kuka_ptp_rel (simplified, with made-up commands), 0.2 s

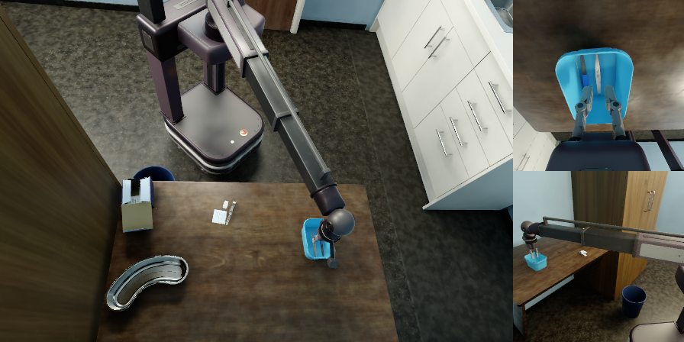R joints 24 236 234 0 -90 -160, 917 -389 846, 0 0 -100, -70 -72 0, 17. Torso joints 541. Camera 857 -799 1818, -24 41 -88, 73 68 12

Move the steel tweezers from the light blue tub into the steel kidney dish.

SET_torso({t1 -20.0})
